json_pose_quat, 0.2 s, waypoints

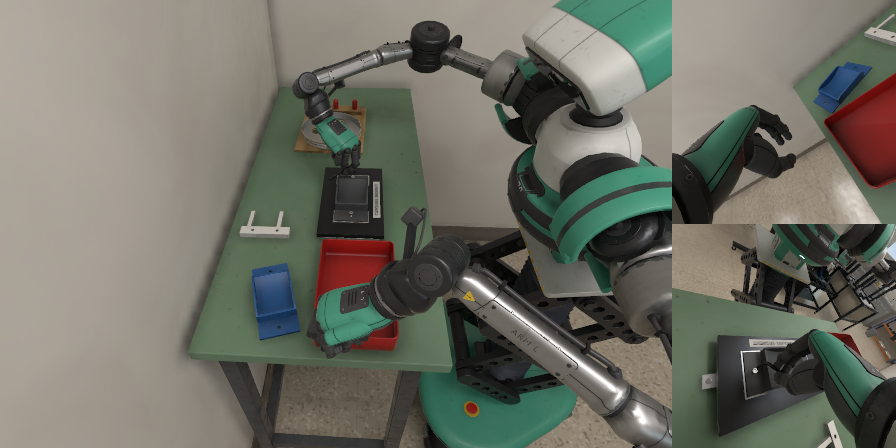R 487 -189 89, -3 0 -100, -81 59 2, 0, tips 16 38 124, 24 54 126, 6 53 125, -10 43 56, -22 41 51. L 465 332 168, 0 0 -100, -100 1 0, 21, tips 15 -29 124, 24 -65 125, 6 -64 125, -10 -40 66, -22 -39 60. Base. Camera 448 622 695, 6 -70 -71, -100 -7 -2
{"right": {"position": [0.487, -0.189, 0.089], "rotation": [0.014, 0.453, -0.891, -0.006], "gripper": 0.000, "thumb": [0.016, 0.038, 0.124], "index": [0.024, 0.054, 0.126], "middle": [0.006, 0.053, 0.125], "ring": [-0.010, 0.043, 0.056], "little": [-0.022, 0.041, 0.051]}, "left": {"position": [0.465, 0.332, 0.168], "rotation": [0.001, -0.704, 0.710, 0.002], "gripper": 0.021, "thumb": [0.015, -0.029, 0.124], "index": [0.024, -0.065, 0.125], "middle": [0.006, -0.064, 0.125], "ring": [-0.010, -0.040, 0.066], "little": [-0.022, -0.039, 0.060]}, "base": [0.000, 0.000, 0.000]}

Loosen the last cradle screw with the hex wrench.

{"right": {"position": [0.494, -0.200, 0.092], "rotation": [0.011, 0.215, -0.977, -0.016], "thumb": [0.018, 0.054, 0.118], "index": [0.023, 0.047, 0.123], "middle": [0.006, 0.045, 0.121]}, "left": {"position": [0.464, 0.332, 0.169], "index": [0.024, -0.064, 0.125], "middle": [0.006, -0.065, 0.125]}}
